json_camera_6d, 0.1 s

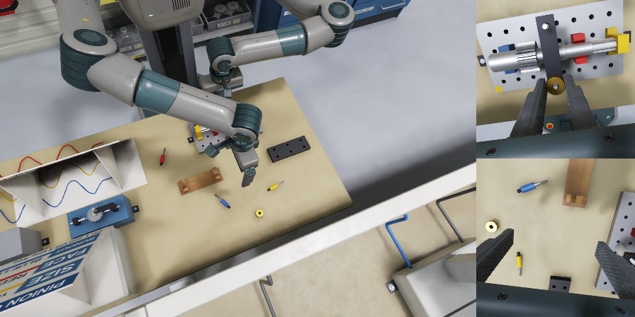R -2 18 851, -6 37 93, -37 -87 33, 122. L -59 -184 987, -5 38 93, -93 32 -18, 27. Camera 942, 6 -38 -93
{"right": {"position": [-0.002, 0.018, 0.851], "rotation": [-0.928, 0.321, -0.190, -0.369, -0.871, 0.326], "gripper": 0.122}, "left": {"position": [-0.059, -0.184, 0.987], "rotation": [0.361, 0.870, -0.334, -0.931, 0.318, -0.180], "gripper": 0.027}}

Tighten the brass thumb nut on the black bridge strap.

{"right": {"position": [-0.002, 0.018, 0.852], "rotation": [-0.928, 0.321, -0.191, -0.369, -0.871, 0.326], "gripper": 0.122}, "left": {"position": [-0.059, -0.184, 0.987], "rotation": [0.121, 0.922, -0.369, -0.991, 0.093, -0.092], "gripper": 0.000}}
